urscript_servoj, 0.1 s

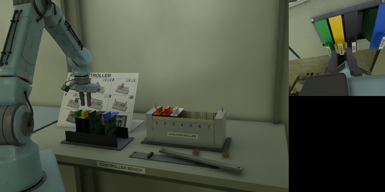R joints -62 30 -10 107 -4 50 -12, 343 399 178, 0 2 -100, 71 -71 -2, 21. Torso joints 583. Camera 124 -851 482, 36 90 -23, 92 -38 -5
servoj([-1.0822, 0.5268, -0.1820, 1.8604, -0.0743, 0.8783, -0.2072])
rq_move(180)
set_torso([0.583])

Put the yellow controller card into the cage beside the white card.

servoj([-1.0777, 0.5440, -0.1764, 1.8701, -0.0609, 0.8470, -0.2025])
